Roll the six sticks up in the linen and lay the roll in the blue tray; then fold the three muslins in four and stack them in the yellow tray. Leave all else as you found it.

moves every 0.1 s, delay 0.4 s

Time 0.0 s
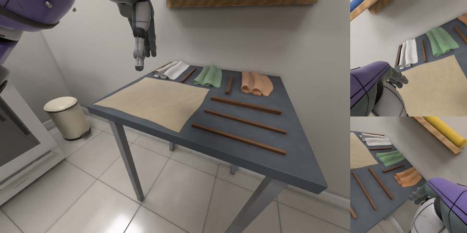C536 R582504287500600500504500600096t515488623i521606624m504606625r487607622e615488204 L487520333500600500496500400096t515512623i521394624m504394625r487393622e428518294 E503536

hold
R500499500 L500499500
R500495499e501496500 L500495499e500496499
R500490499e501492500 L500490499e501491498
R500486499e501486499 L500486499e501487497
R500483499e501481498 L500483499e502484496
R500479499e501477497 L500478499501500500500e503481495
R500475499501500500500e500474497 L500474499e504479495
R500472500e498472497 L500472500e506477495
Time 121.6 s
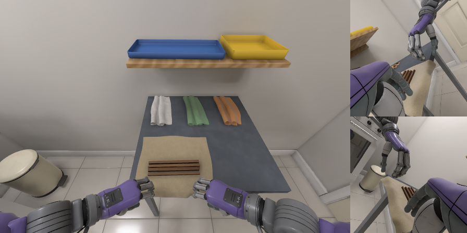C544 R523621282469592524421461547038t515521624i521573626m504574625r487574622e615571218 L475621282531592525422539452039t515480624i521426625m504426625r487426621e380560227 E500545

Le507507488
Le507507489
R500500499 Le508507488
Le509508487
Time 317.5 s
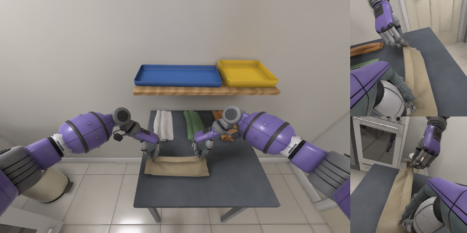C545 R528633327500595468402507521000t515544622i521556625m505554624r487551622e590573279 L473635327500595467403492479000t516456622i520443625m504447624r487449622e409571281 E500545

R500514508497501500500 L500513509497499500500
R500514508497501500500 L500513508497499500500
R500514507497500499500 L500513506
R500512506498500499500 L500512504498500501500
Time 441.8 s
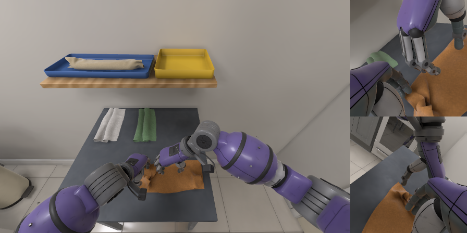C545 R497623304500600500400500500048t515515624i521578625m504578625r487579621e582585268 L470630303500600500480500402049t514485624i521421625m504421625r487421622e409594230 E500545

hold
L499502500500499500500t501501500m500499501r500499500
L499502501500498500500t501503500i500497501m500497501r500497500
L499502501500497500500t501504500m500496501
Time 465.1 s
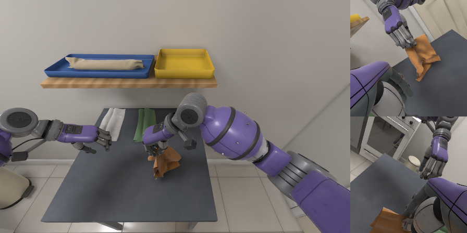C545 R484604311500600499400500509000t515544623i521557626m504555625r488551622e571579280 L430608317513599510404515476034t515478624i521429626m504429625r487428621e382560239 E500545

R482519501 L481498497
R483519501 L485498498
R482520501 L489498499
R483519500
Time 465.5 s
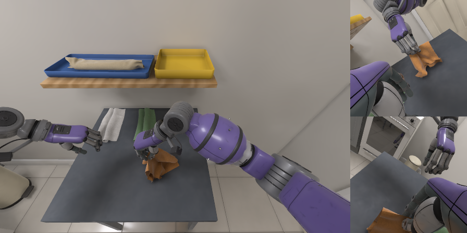C545 R477610311500600499400500509000t515544623i521557626m504555625r488551622e564582280 L423607317513599510404515476034t515478624i521429626m504429625r487428621e380557237 E500545

R483519500501500499500 L498500500
R483517501501500498500
R483516501500500496500
R483515501500500495500
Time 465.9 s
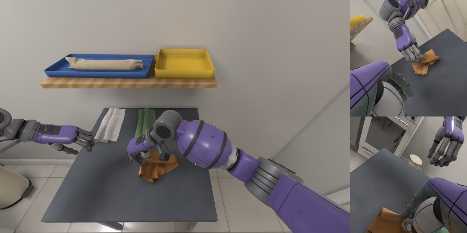C545 R470619311500600499400500509000t515544623i521557626m504555625r488551622e558584279 L416606316513599510404515476034t515478624i521429626m504429625r487428621e379555236 E500545

R483515501500500495500
R487512501500500496500
R491508501500500497500
R495504500500500498500
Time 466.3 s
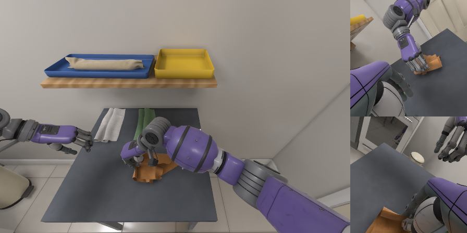C545 R462627312503600499400503509000t515544623i521557626m504555625r488551622e550585279 L415606316513599510404515476034t515478624i521429626m504429625r487428621e379555236 E500545

hold
hold
hold
hold
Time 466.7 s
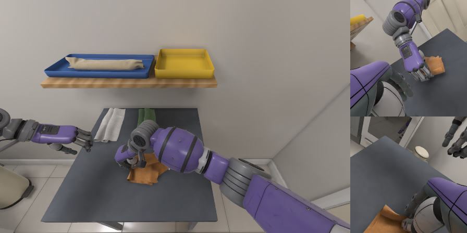C545 R457632312510600499401510509000t515544623i521557626m504555625r488551622e542584280 L415606316513599510404515476034t515478624i521429626m504429625r487428621e379555236 E500545

R499503500
R497505500t502517492
Rt501510495i500491496m501498498r500504500
R499501500t500495500i500501499m500506500r500511500
Rt500485502i500509500m500511500r500515501
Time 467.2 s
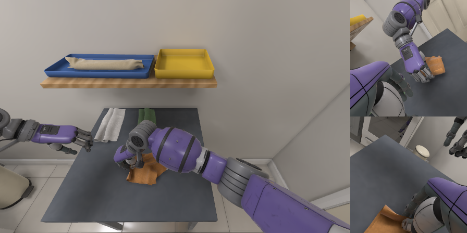C545 R456633312511599499401511509000t515544623i521557626m504555625r488551622e541584280 L415606316513599510404515476034t515478624i521429626m504429625r487428621e379555236 E500545

Rt500483502i500510500m500510500r500511500
Rr500506500
Rt500495500
Rt500499500
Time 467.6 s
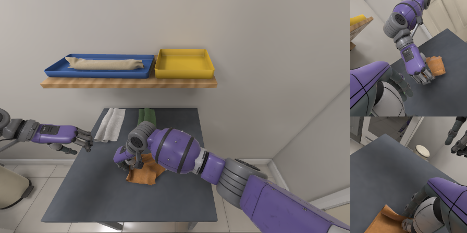C545 R455634312511599499401511509000t515543622i521557625m504557625r488555621e540584280 L415606316513599510404515476034t515478624i521429626m504429625r487428621e379555236 E500545

hold
R498500500e500497503
R497499500e500495506
R498495501e502493507
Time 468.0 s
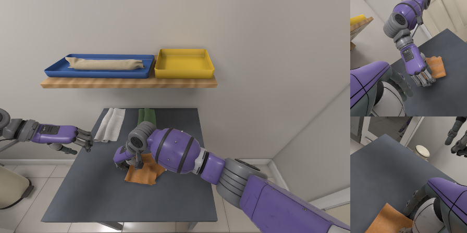C545 R455634312510599499401511509025t515527624i521567625m504567625r488566622e540584280 L415606316513599510404515476034t515478624i521429626m504429625r487428621e379555236 E500545

R500490500e503493507
R500483500e504492507
R501479500
R506478501500500502500
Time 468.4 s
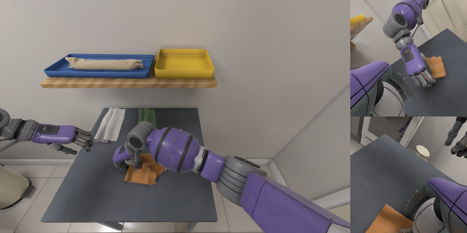C545 R454634312511599499401511509025t515527624i521567625m504567625r488567622e540583281 L415606315513599510404515476034t515478624i521429626m504429625r487428621e379555236 E500545

R513479503500499503500t500498500i500502500m500502500r500503500
R522482504500498505500
R528483505500498507500t500497500i500503500m500503500r500504500
R531485505500498508500t500497500i500503500m500503500r500503500
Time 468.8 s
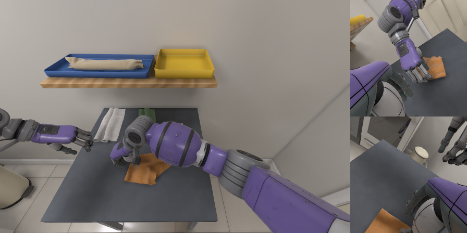C545 R455626312510599499401510509025t515527624i521567625m504567625r488567622e541580284 L415606315513599510404515476034t515478624i521429626m504429625r487428621e379555236 E500545

R531484505500498508500
R534486504500497507500
R538489503501497506500t500499500
R544492502502498506500
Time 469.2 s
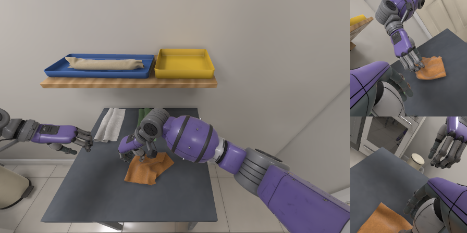C545 R462619314503600500400503507029t515525624i521569625m504569625r487570622e552580284 L415606315513599510404515476034t515478624i521429626m504429625r487428621e379555236 E500545

R545493500502498505500
R538496499501498503500
R527497500501498502500
R514499500
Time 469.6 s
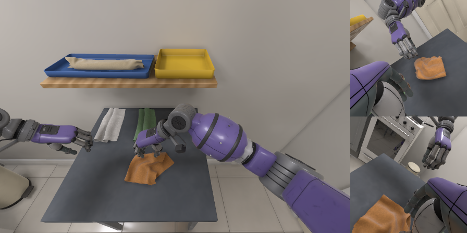C545 R479613315491600502400491503033t515523624i521571625m504571625r487572622e567580281 L415606315513599510404515476034t515478624i521429626m504429625r487428621e379555236 E500545

hold
hold
hold
hold
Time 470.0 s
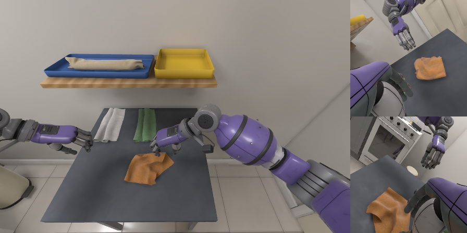C545 R492611315487599504401487500034t515523624i521571625m504571625r487572622e581579275 L415606315513599510404515476034t515478624i521429626m504429625r487428621e379555236 E500545

R499501501499504500500
R498501502499508500500
R497502503499513499500
R497503503499516498500t500497500i500503500m500503500r500503500
R496504503498517499500
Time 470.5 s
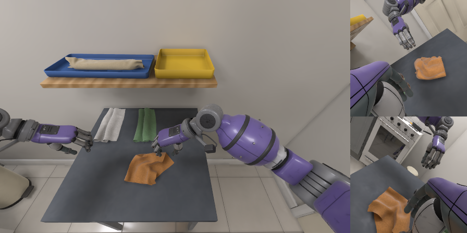C545 R493611315487599503401487500034t515523624i521571625m504571625r487572622e582579274 L415606315513599510404515476034t515478624i521429626m504429625r487428621e379555236 E500545

R496504503498518499500
R496503503499519498500
R495503504499519498500t500497500i500502500m500502500r500502500
R495503504499518498500t500498500
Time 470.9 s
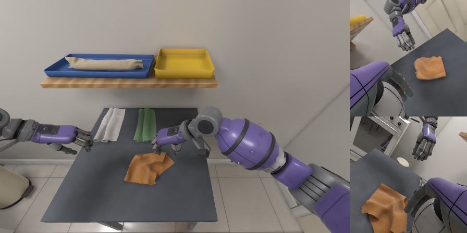C545 R492612316489599504403488520037t515521624i521573625m504573625r487573622e582581273 L415606315513599510404515476034t515478624i521429626m504429625r487428621e379555236 E500545

R496504504498518498500
R496503503499518498500
R496504503499518498500t500497500i500502500m500503500r500502500
R496504503499518498500e487507499
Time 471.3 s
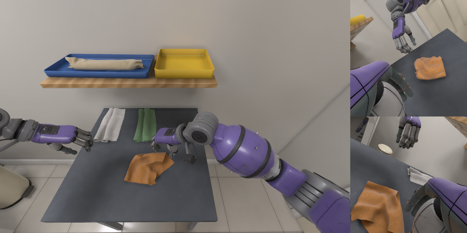C545 R490613318492600504410491542040t515519624i521575625m504575625r487575622e579584271 L415606315513599510404515476034t515478624i521429626m504429625r487428621e379555236 E500545

R496504504499518498500r500502500
R496505504499518499500
R496506503499518499500t500498500i500503500m500502500r500503500
R497507502499518499500
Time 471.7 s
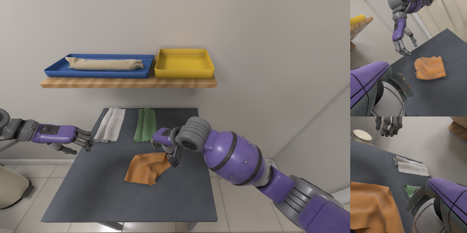C545 R489615319496600503426495567046t515517624i521577625m504577625r487577622e574588269 L415606315513599510404515476034t515478624i521429626m504429625r487428621e379555236 E500545

R497507502499518499500
R497508502499518499500
R497507503500518500500t501497500i500502500m500502500r500502500
R497508503500518500500t501495500i500504500m500504500r500504500
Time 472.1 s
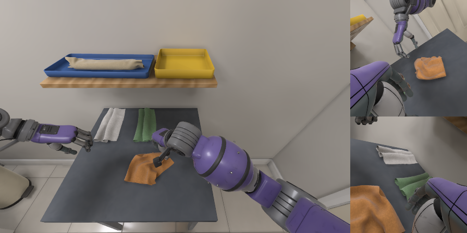C545 R487617321498600502446497584050t515515624i521579625m504580625r487580622e568591268 L415606315513599510404515476034t515478624i521429626m504429625r487428621e379555236 E500545

R497507503499518499500t500496500
R496507503499518499500
R496508502499517499500
R498509502500513500500
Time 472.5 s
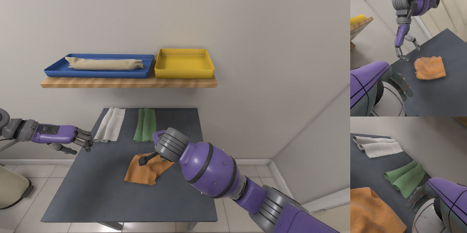C545 R486620322499600501467499594053t515513624i521581625m504581625r487581622e560595266 L415606315513599510404515476034t515478624i521429626m504429625r487428621e379555236 E500545

R499511501500509500500
R499512501e498500499
R499514500
R501514500
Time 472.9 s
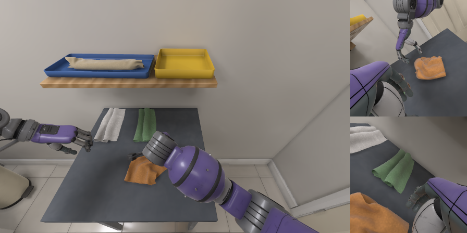C545 R485624323500600499495501600060t515509624i521584625m504584625r487585622e551597264 L415606315513599510404515476034t515478624i521429626m504429625r487428621e379555236 E500545

R500514499500500500500
R500511500
R500508500
R500504500
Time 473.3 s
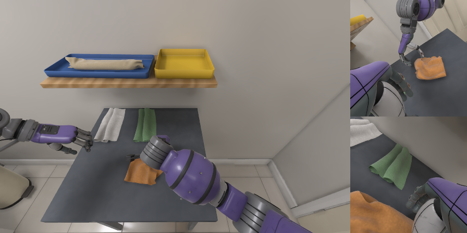C545 R485629323500600500500500600060t515509624i521584625m504584625r487585622e550597263 L415606316513599510404515476034t515478624i521429626m504429625r487428621e379555236 E500545

hold
hold
R500500500
Rt500502500i500498500m500498500r500498500
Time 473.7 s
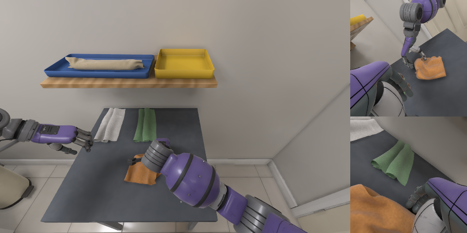C545 R485633323500600500500500600060t515509624i521584625m504584625r487585622e550598261 L415606315513599510404515476034t515478624i521429626m504429625r487428621e379555236 E500545

R499500500t500505500i499497500m500499500
R498500500t500503500m500498500
R496500500t500502500m500499500r500494500
R496500500t500508500i500495500m500497500r500494500
R497500500t500504500m500496500r500496500
R498500500m500495500
R498500500t500504500i500498500m500499500r500496500
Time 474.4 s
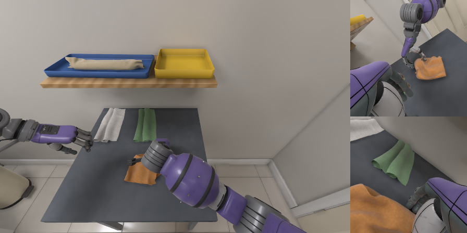C545 R484633323500600500500500600055t515513624i521582625m504583625r487583622e550598261 L415606315513599510404515476034t515478624i521429626m504429625r487428621e379555236 E500545

Rt501512499i500494500m500498500
Rt501517497i500491499m500496499r500496500
Rt501515497i500491499m500494499r500496500
Rt500507498m500495499r500495500
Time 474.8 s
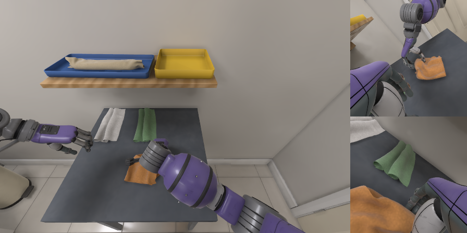C545 R483633323500600500500500600046t515517624i521577625m504579625r487578622e548598261 L415606315513599510404515476034t515478624i521429626m504429625r487428621e379555236 E500545

Rt500500501m500496500r500495500
Rt499496502m500498501r500495500
Rt500498501m500498501
Rt500501500i500498500m500498500r500497500
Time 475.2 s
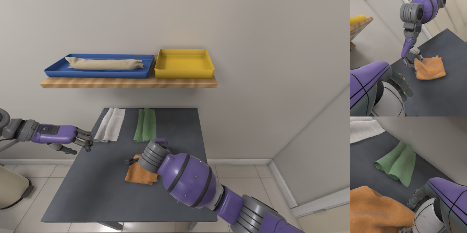C545 R483633323500600500500500600023t516533622i521568624m504574624r487573622e548598261 L415606315513599510404515476034t515478624i521429626m504429625r487428621e379555236 E500545

Rt500503499m500497499r500498500
Rt500508498i500495499m500496499r500498500
Rt501511497i500493499m500496500
Rt501511497i500493499m500496500r500498500
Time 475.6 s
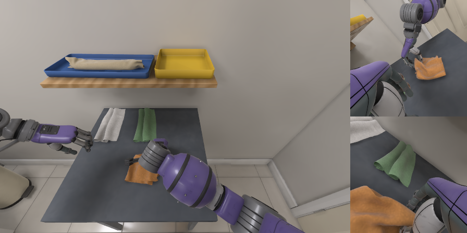C545 R483633323500600500500500600021t516532623i521566624m504571625r487567622e548598261 L415606315513599510404515476034t515478624i521429626m504429625r487428621e379555236 E500545

Rt501508497i500494499m500496499r500497500
Rt500506498i500495499m500496499r500497500
Rm500496499r500497500
Rt500506499i500494499m500497500
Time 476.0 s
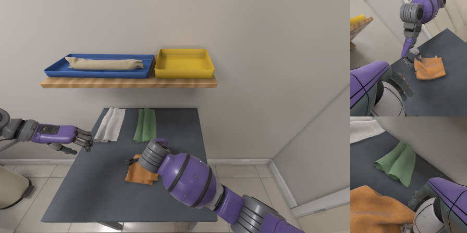C545 R483633323500600500500500600012t516538622i521562624m504567624r487564622e548598261 L415606315513599510404515476034t515478624i521429626m504429625r487428621e379555236 E500545

Rt500506498r500498500
Rt501507498i499493498m500497500r500497500
Rt501508497i499492497
Rm500497499r500498500
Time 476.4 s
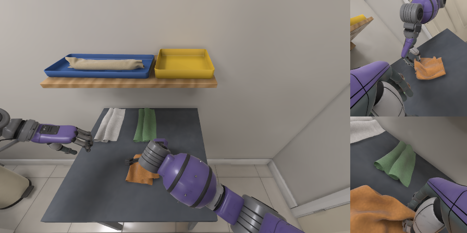C545 R483633323500600500500500600001t516544620i521558624m504562623r487561622e548598261 L415606315513599510404515476034t515478624i521429626m504429625r487428621e379555236 E500545

Rt501509497i500491497m500497499
Rr500499500
Rm500497499
Rt501509496r500499500
Ri499490497m500496499r500499500
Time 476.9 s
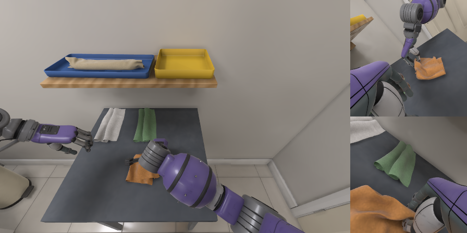C545 R483633323500600500500500600000t516545621i520558624m504560624r488557622e548598261 L415606315513599510404515476034t515478624i521429626m504429625r487428621e379555236 E500545

hold
Rt501510496
R500499500i500490496r500499500
R499496500
R499491500500499500500t501511496i500489496m501496499
R497485500500498500500
R496480500500498500500
R496478499500497500500m500496498r500499500
R496477498500496500500t500512495
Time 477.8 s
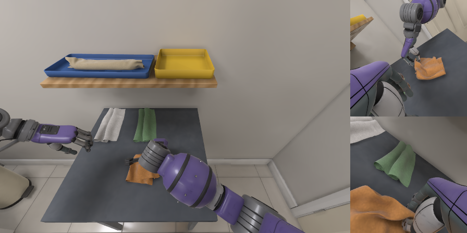C545 R483633323500600500500500600000t516544621i521558625m504558624r488555622e548598262 L415606315513599510404515476034t515478624i521429626m504429625r487428621e379555236 E500545

R495475498500494500500e500493511
R493471497500491500500e500492514
R493469496501489500500e501491513
R493468496501488500500
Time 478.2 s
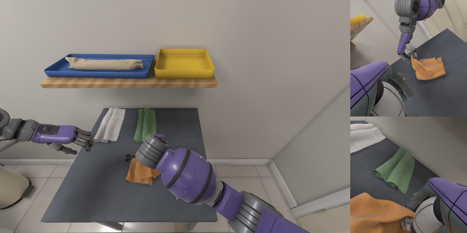C545 R481625323500600500497500600000t517545622i521558625m504558625r488554622e547597264 L415606315513599510404515476034t515478624i521429626m504429625r487428621e379555236 E500545

R493467496501487500500
R493468495501486500500
R493467495501486501500e504483522
R493467496501486501500e510475529
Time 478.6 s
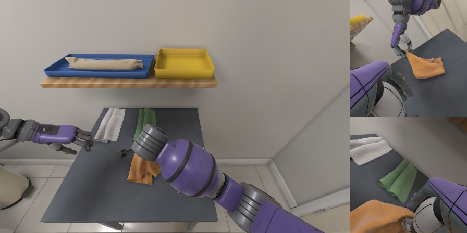C545 R479614322500600501485499599000t517545622i521558625m504558625r488554622e547594268 L415606315513599510404515476034t515478624i521429626m504429625r487428621e379555236 E500545

R495466496501486500500e514469532
R497465495500485500500e515466530
R498466494500484501500e517465527
R499465495500483501500e518462525
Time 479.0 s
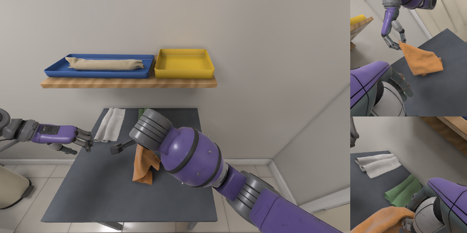C545 R476600320499600503466497594000t517545622i521558625m504558625r488554622e547589275 L415606315513599510404515476034t515478624i521429626m504429625r487428621e379555236 E500545

R499466495500483501500e517461522
R499465495500484501500e516461519
R499466495500484501500e511468514
R499466495500484501500
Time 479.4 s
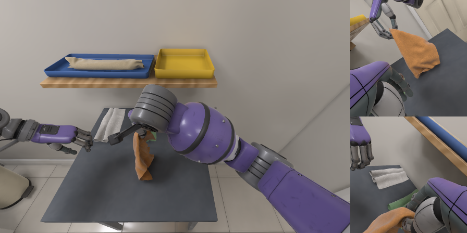C545 R474585318498600504446495584000t516545622i521558625m504558625r488554622e554575287 L415606315513599510404515476034t515478624i521429626m504429625r487428621e379555236 E500545

R499473496500487501500
R499480497500490501500
R499490499
hold
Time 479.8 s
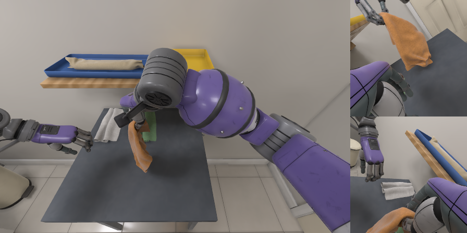C545 R473571316496600504428494569000t516545622i521558625m504558624r488554622e559560295 L415606316513599510404515476034t515478624i521429626m504429625r487428621e379555236 E500545

R500500500
hold
hold
hold
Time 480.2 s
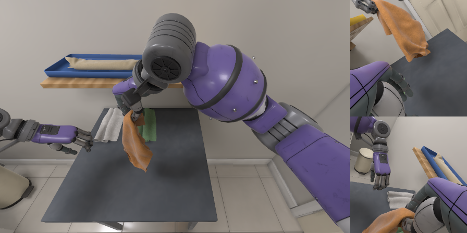C545 R473563314494600504419493558000t516545622i521558625m504558624r488554622e559556297 L415606316513599510404515476034t515478624i521429626m504429625r487428621e379555236 E500545

hold
hold
hold
hold
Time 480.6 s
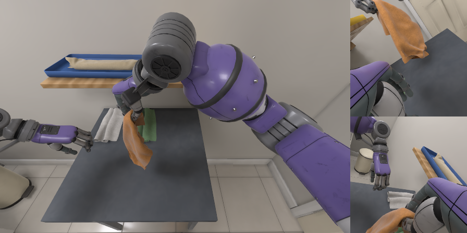C545 R473563314494600504419493558000t516545622i521558625m504558624r488554622e559556297 L415606316513599510404515476034t515478624i521429626m504429625r487428621e379555236 E500545

hold
hold
hold
hold
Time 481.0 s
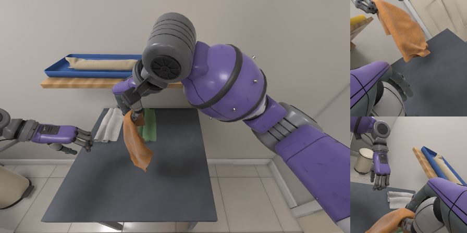C545 R473563314494600504419493558000t516545622i521558625m504558624r488554622e559556297 L415606316513599510404515476034t515478624i521429626m504429625r487428621e379555236 E500545

R499506501500498500500
R499514502500496500500
R499523502500495500500
R501528501500493501500
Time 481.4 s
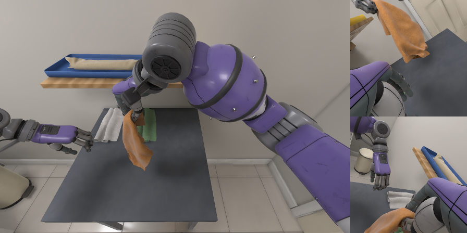C545 R473563314494600504419493558000t516545622i521558625m504558624r488554622e559556297 L415606316513599510404515476034t515478624i521429626m504429625r487428621e379555236 E500545

R509528499501493501500
R518525496501493501500
R525524493501493502500
R528524492501494502500
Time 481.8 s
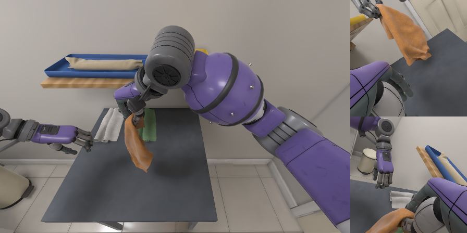C545 R473566315494600503417494555000t516545622i521558625m504558624r488554622e561559296 L415606316513599510404515476034t515478624i521429626m504429625r487428621e379555236 E500545

R527524491501495502500
R526525491501496502500
R524527492500496503500
R524527492500497503500
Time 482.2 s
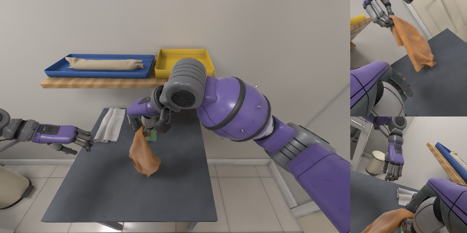C545 R479579313492600504411491545000t516545622i521558625m504558624r488554622e571566290 L415606316513599510404515476034t515478624i521429626m504429625r487428621e379555236 E500545

R524528491501497502500
R524528491501497502500
R524528492501498502500
R524527492501498502500
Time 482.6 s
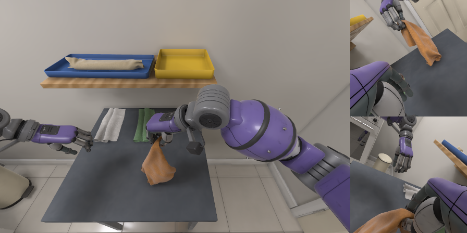C545 R488588310489599505409488539000t516545622i521558625m504558624r488554622e584572279 L415606316513599510404515476034t515478624i521429626m504429625r487428621e379555236 E500545

R524528491501498502500
R524528491500498503500
R524528492500499503500
R524528492500499502500
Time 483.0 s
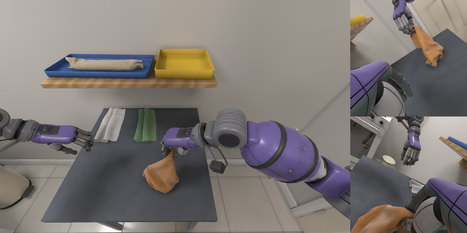C545 R500601306485599506408484535000t516545622i521558625m504558624r488554622e596575267 L415606316513599510404515476034t515478624i521429626m504429625r487428621e379555236 E500545

R524528491501499502500
R524527492501499503500
R523525493501499503500
R522523494
